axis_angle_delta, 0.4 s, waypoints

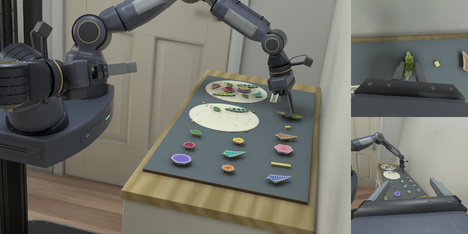R 353 -371 307, 51 86 -7, 81 -45 38, 110. L 695 286 36, 36 -3 -93, -12 -99 -1, 27. Base. Camera 723 -1321 653, -22 89 -39, 96 27 8

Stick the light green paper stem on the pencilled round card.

right position: 0.0 -0.1 -0.1; rotation: 0.20 -0.97 -0.11 0.1
left position: -0.1 -1.1 0.8; rotation: -0.68 0.11 -0.72 1.0; gripper: 2.6
base: 0.0 0.0 0.0
